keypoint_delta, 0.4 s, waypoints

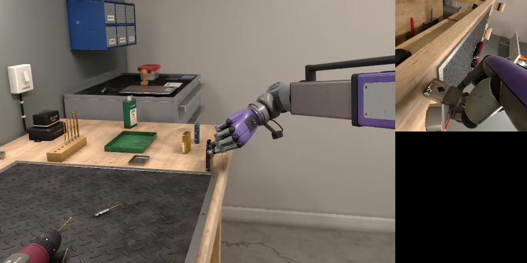R 38 312 903, -85 50 18, -18 6 -98, 13, tips 14 22 122, 15 67 123, 7 33 70, -8 29 64, -17 31 56. Camera 368, 0 28 96, 100 0 0

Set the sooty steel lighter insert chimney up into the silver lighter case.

R500502500498502488502500513t502512497i502487497m500500500r500500499l501500501
